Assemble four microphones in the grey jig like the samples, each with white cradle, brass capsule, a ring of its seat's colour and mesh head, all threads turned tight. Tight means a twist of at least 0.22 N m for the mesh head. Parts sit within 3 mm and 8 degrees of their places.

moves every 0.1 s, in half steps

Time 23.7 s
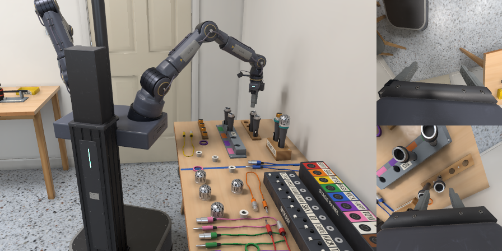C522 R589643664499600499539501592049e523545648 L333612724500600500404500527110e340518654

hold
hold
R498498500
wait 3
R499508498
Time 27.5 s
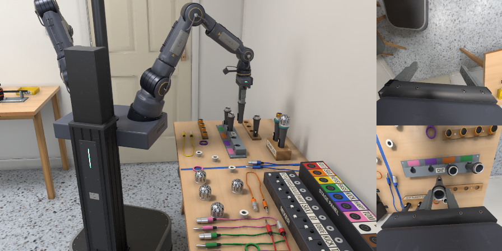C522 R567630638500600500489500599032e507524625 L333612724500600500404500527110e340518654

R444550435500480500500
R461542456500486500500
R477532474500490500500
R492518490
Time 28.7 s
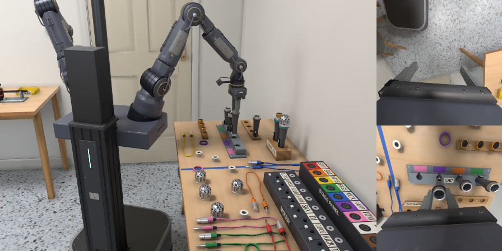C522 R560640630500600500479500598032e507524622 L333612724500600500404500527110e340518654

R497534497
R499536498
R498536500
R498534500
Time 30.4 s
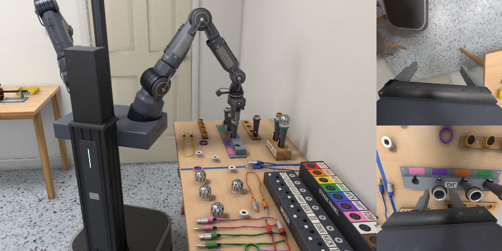C522 R560652630500600500479500598050e514530627 L333612724500600500404500527110e340518654

R509468504500482500500
R536456521500464500500
R565454538500446500500
R585464549500436500500
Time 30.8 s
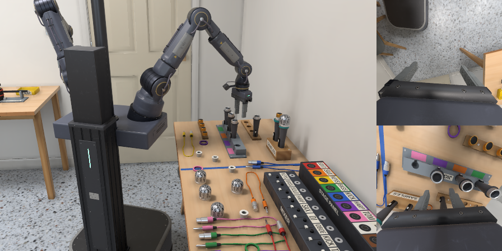C522 R569643635500600500451500587050e514529627 L332613724500600500404500527110e340518654

R592476553500434500500
R592486553500436500500
R588492552500438500500
R561504535500454500500
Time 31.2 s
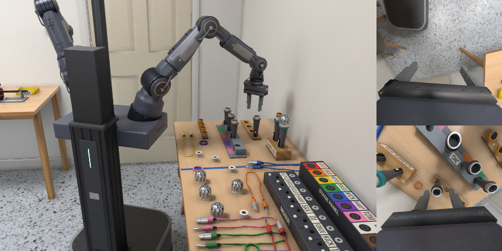C522 R588641647499600499418500557050e523538631 L333612724500600500404500527110e340518654

R536512521502472499500
R515508508502488499500
R504502501
hold
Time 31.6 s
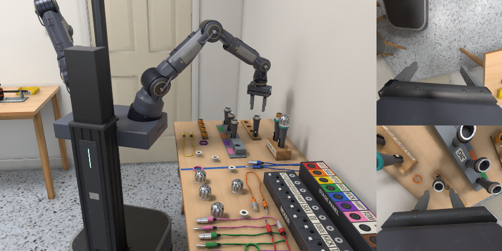C522 R591643648499600500413499550050e527542633 L333612724500600500404500527110e340518654

hold
hold
R499508498
R499520496
R499536496
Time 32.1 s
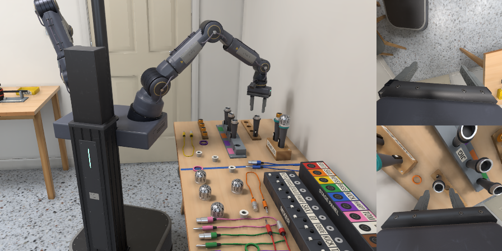C522 R591645648500600500413500550050e527543633 L333612724500600500404500527110e340518654

R501542496
R499540498
R499526498
R498512500
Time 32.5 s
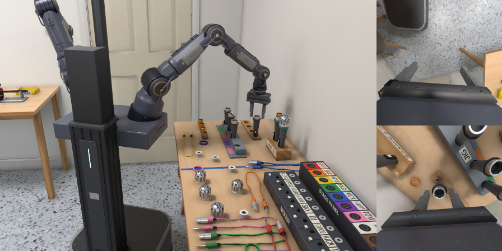C522 R591653648500600500413500550050e530547634 L333612724500600500404500527110e340518654

hold
hold
R499498498500500500470
hold
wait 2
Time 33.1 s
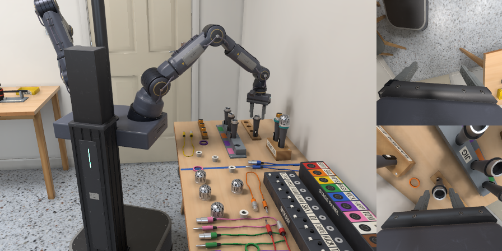C522 R591653648500600500413500550044e530547634 L333612724500600500404500527110e340518654

hold
hold
hold
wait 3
R500482500
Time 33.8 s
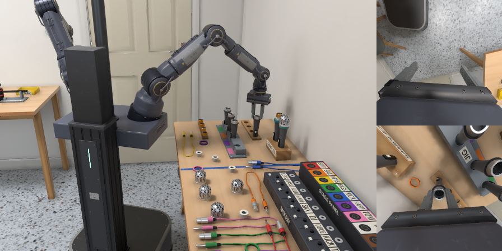C522 R591653648499600500413500550031e530547634 L333612724500600500404500527110e340518654

R498460500500504500500
R497426495500524498500
R489408487500546498500
R469420459500560500500
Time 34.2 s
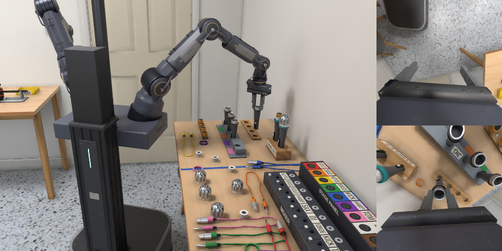C522 R590638646501600500427500568031e525540632 L333612724500600500404500527110e340518654

R449450430500564502500
R435476410500566500500
R430492405500566500500
R428500405500566500500
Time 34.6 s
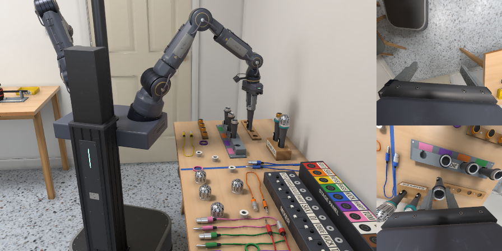C522 R577634628501600500466500594031e515530625 L333612723500600500404500527110e340518654

R430504405500564502500
R432506407500562502500
R437508413500558500500
R455514440500542500500
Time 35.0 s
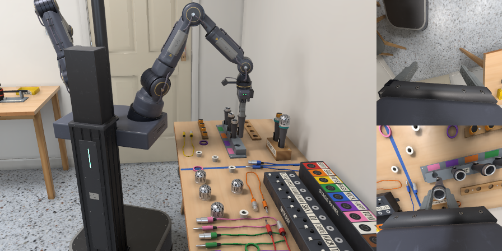C522 R563636610501600500509500600031e507524618 L333612723500600500404500527110e340518654

R474520465500528500500
R491514486498512501500
hold
R500498500500500500500
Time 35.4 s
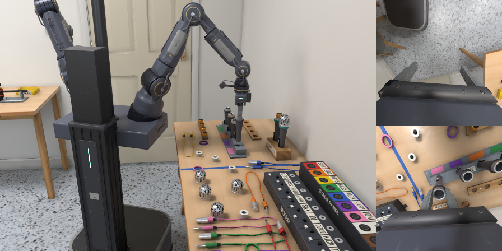C522 R562639607500600499517501598031e508524617 L333612724500600500404500527110e340518654

hold
hold
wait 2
R498512500
R498524501
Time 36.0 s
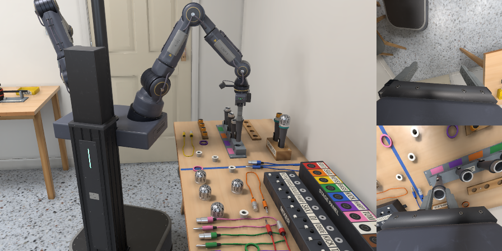C522 R561640607500600500517500598031e508524617 L333612724500600500404500527110e340518654

R498534500
R499536498
R499536498
R498534500
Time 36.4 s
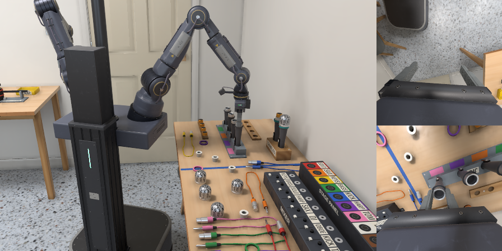C522 R561647607500600500517500598031e514528620 L333612724500600500404500527110e340518654

R500526500
R500520500
hold
R498502500
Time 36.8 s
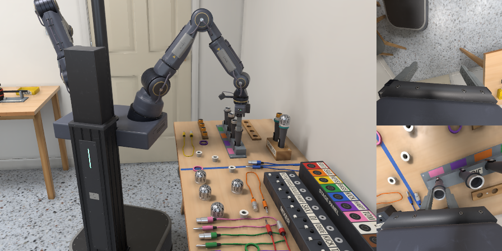C522 R562652608500600500517500598031e517530621 L333612724500600500404500527110e340518654

hold
hold
R498500500500500500518
hold
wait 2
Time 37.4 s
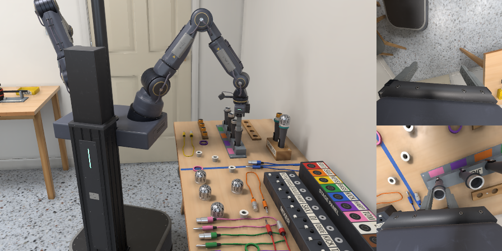C522 R561652608500600499517501598031e517530621 L333612724500600500404500527110e340518654

hold
hold
hold
hold
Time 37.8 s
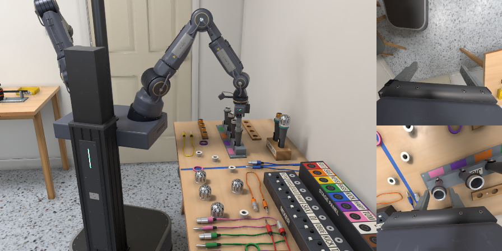C522 R561652608500600500517500598049e517530621 L333612724500600500404500527110e340518654

hold
hold
hold
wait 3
R499486498502502500500
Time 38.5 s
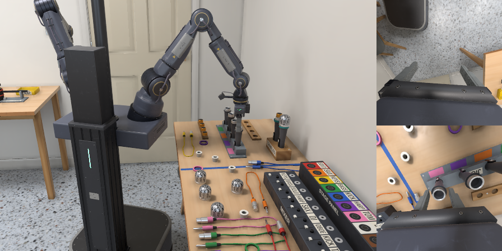C522 R561652608500600500517500598049e517530621 L333612724500600500404500527110e340518654

R499468496502508500500
R496446485500520500500
R491434469500530500500
R484454440500538500500
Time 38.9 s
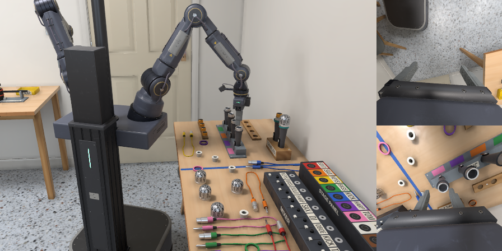C522 R560641603500600500533500594049e510526618 L333612724500600500404500527110e340518654

R477490416500540500495
R473526409500540500500
R475542409500540500500
R476548414500540500500
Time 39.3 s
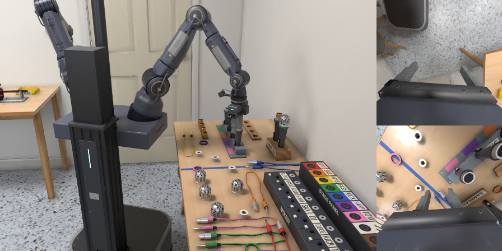C522 R555646585500600500559500581044e513527615 L333612723500600500404500527110e340518654

R476550412500540500500
R476552414500538500500e556548483
R477554418500538500500e555552476
R479562427498540500500e553558468
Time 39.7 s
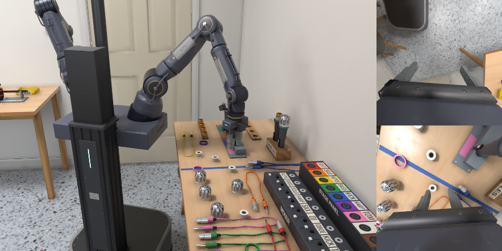C522 R551658567500600500579500561044e525537611 L333612723500600500404500527110e340519654

R483566442498536500500
R490556467500526500500
R496538485500516500500
R499518498
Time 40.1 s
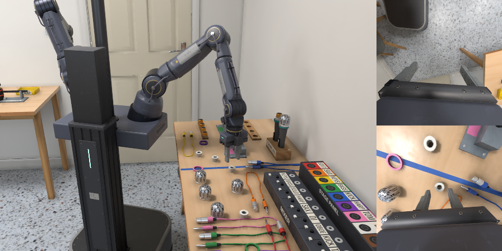C522 R549668561500600500589500546044e532547605 L333612723500600500404500527110e340519654

hold
hold
hold
hold
R499508498
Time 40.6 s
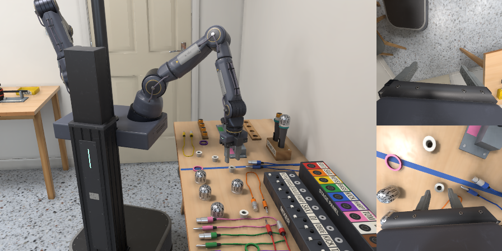C522 R549669561500600500589500547044e533547605 L333612723500600500404500527110e340519654

R500518498
R500530498
R500536500
R500534500
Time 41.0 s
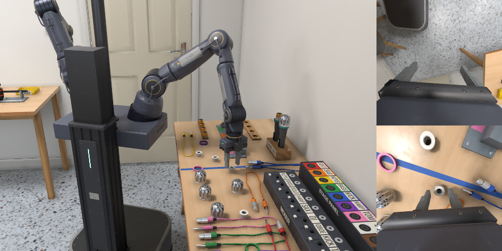C522 R549675561500600500588500547044e535551604 L333612723500600500404500527110e340519654

R498524500
hold
R498502500
hold
R500500500500500500473
hold
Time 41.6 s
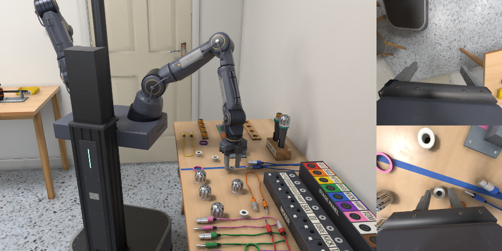C522 R549678561500600500589500547044e537554603 L333612723500600500404500527110e340519654

hold
hold
R498498500
hold
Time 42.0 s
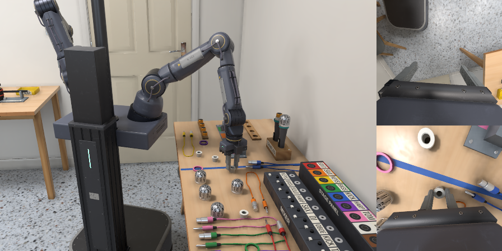C522 R549678561500600500588500547029e537554603 L333612723500600500404500527110e340519654

hold
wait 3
R501484504
R503468515
R510448537
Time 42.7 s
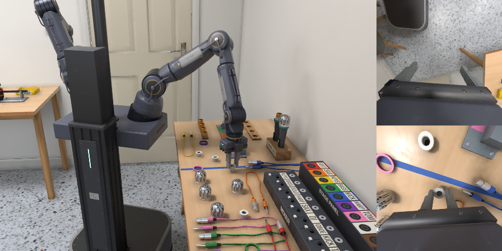C522 R549675562500600500588500547029e535551604 L333612723500600500404500527110e340519654

R516434561
R520426577
R521424581
R521426581
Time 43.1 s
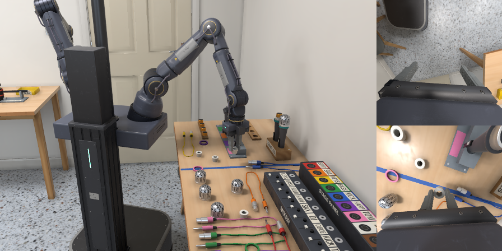C522 R553660577500600500588500547029e526539616 L333612724500600500404500527110e340519654

R523426584
R521428583
R521430581
R523432584
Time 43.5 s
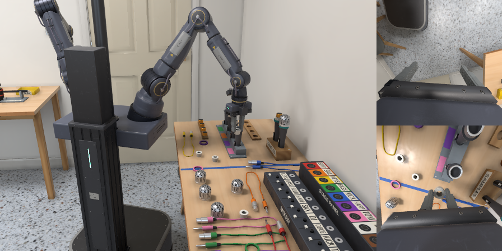C522 R558645594500600500588500547029e514529623 L333612724500600500404500527110e340519654

R522444579
R516474560
R509504533
R505512514
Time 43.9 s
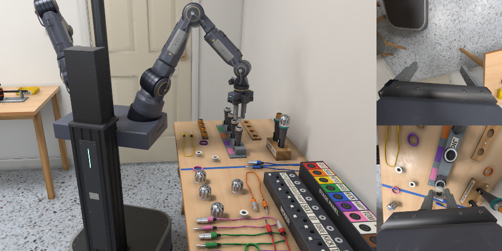C522 R561639607500600500588501547029e509526626 L332613724500600500404500527110e340519654

hold
hold
hold
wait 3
R498510500
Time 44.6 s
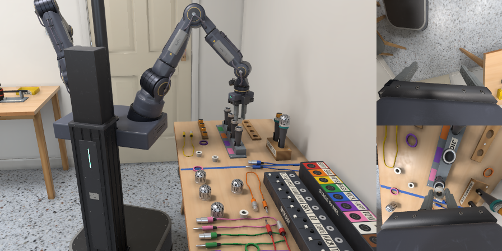C522 R562640608500600500588500547029e509526626 L333612724500600500404500527110e340519654

R496524499
R496534499
R499534498
R500530498500500498500
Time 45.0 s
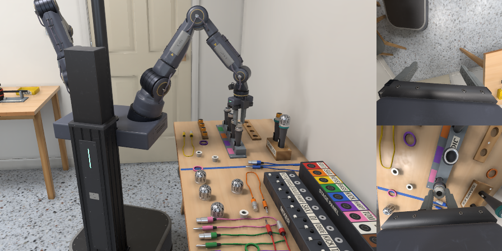C522 R561646608500600500588500547029e513529628 L333612724500600500404500527110e340519654

R499522498
R498510500
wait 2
R498500500500500500515
hold
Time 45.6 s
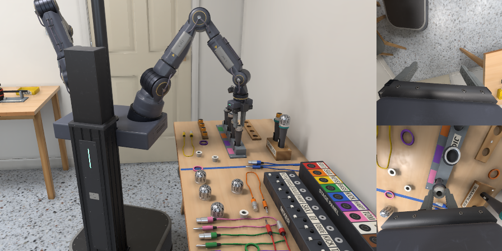C522 R561648608501600500588500547029e515530629 L333612724500600500404500527110e340519654

hold
R500500498
hold
hold
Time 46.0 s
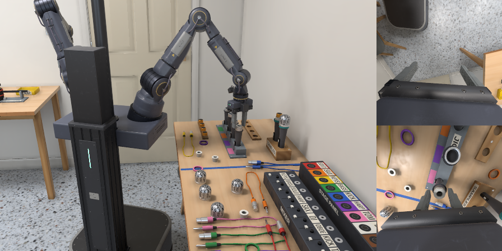C522 R561649608500600500588500547044e515531629 L333612724500600500404500527110e340519654

hold
hold
R498486500500498500500
R497470497500496500500
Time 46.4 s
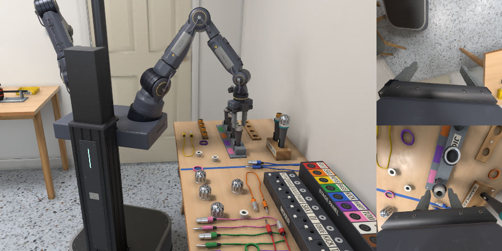C522 R561648608500600500588500547044e514530628 L333612724500600500404500527110e340519654

R488448489500490500500
R476444480500484500500
R455482466500480500500
R441532455500478500500
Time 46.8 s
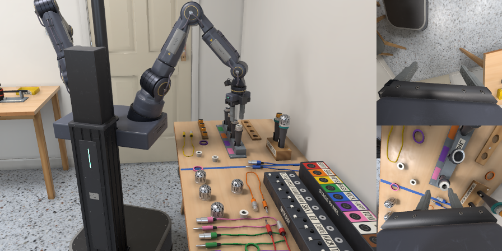C522 R556640604501600500583499556044e506524622 L332612724500600500404500527110e340519654

R438560450500478502500
R438566450500478500500
R436568450500478500500
R436568450500480500500
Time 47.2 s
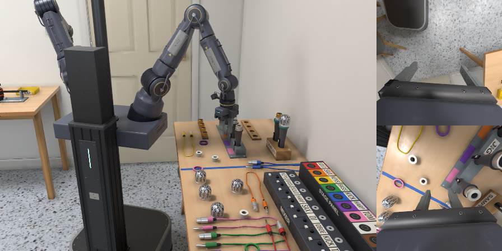C522 R543653594500600500573500568044e512527618 L333612724500600500404500527110e340519654

R443566455500480500500
R448562459500480500500
R466550471500484500500
R483536486
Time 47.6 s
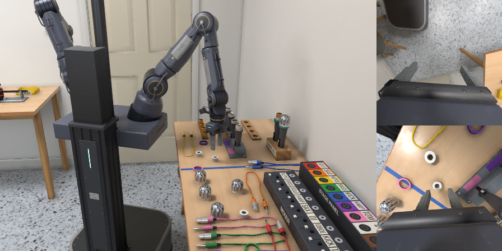C522 R533666586500600500564500577044e521534609 L333612723500600500404500527110e340519654

R493520494500496500500
hold
hold
R500498500
hold
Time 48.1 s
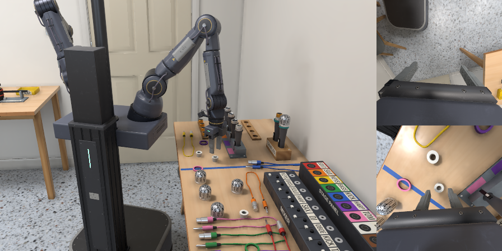C522 R533669585500600500562500578044e523536607 L333612723500600500404500527110e340519654

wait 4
R500500500
hold
hold
R500508498
R500518498
R500530498
